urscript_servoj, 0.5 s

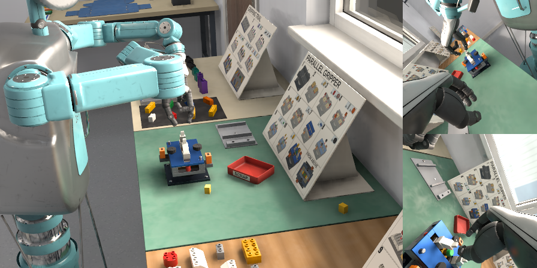R joints 99 -11 -96 98 54 -115 97, 428 60 155, 5 -37 -93, 100 0 6, 13, tips 15 27 125, 16 67 125, 6 43 74. L joints 62 72 -51 106 108 -70 -53, 450 302 132, 0 1 -100, -19 98 1, 20, tips 15 -29 124, 24 -64 126, 6 -65 125. Torso joints 235. Base. Camera 301 -1359 773, 11 90 -42, 99 -15 -6
servoj([1.7361, -0.1986, -1.6728, 1.7087, 0.9351, -2.0107, 1.6857]) # right
rq_move(220) # right
set_thumb([0.015, 0.027, 0.125]) # right
set_index([0.016, 0.067, 0.125]) # right
set_middle([0.006, 0.043, 0.074]) # right
servoj([1.0781, 1.2508, -0.8934, 1.8496, 1.8794, -1.2304, -0.9264]) # left
rq_move(201) # left
set_thumb([0.015, -0.029, 0.124]) # left
set_index([0.024, -0.064, 0.126]) # left
set_middle([0.006, -0.065, 0.125]) # left
set_torso([0.235])
set_base([0.000, 0.000, 0.0000])

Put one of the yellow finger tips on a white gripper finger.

servoj([1.7473, -0.0940, -1.6432, 1.7309, 0.9191, -1.9694, 1.6615]) # right
rq_move(219) # right
set_index([0.015, 0.067, 0.125]) # right
set_middle([0.006, 0.044, 0.074]) # right
servoj([1.0786, 1.2502, -0.8933, 1.8497, 1.8788, -1.2307, -0.9255]) # left
rq_move(200) # left
set_index([0.024, -0.064, 0.125]) # left
set_middle([0.006, -0.065, 0.126]) # left
set_base([0.000, 0.000, -0.0004])
